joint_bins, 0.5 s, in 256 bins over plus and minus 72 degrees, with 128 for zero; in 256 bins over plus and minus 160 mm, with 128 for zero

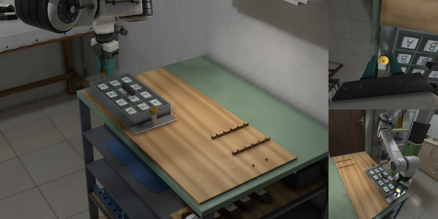R joints -28 75 -107 51 -91 67 57, 644 505 76, 0 0 -100, 41 -91 0, 33. Torso joints 494. Base. Camera 73 -993 871, 41 75 -52, 88 -47 1

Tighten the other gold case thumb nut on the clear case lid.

128 128 127 128 129 128 23 90 128 128 128 128
